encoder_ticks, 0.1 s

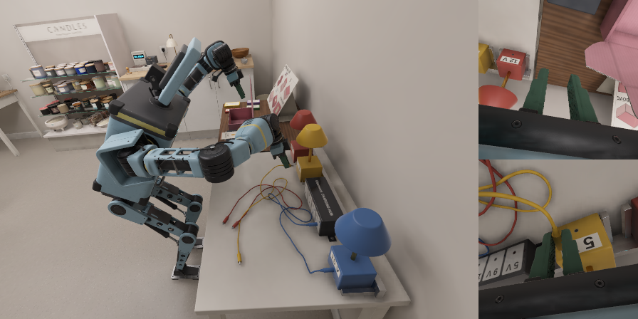R joints 130 26 -96 85 -104 82 -106, 649 -140 887, 36 -9 -93, 22 97 -1, 11. L joints 160 40 -90 109 -75 96 -111, 482 170 1102, 35 1 -93, 0 100 1, 26. Torso joints 316. Base. Camera 488 -927 1484, -4 82 -57, 100 -1 -9
3532,2340,958,3015,863,2981,837,11,3864,2507,1029,3290,1192,3144,789,26,316,0,0,2048

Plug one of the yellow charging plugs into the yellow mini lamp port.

3532,2340,959,3016,863,2981,838,0,3863,2508,1029,3290,1192,3144,788,26,316,0,0,2048
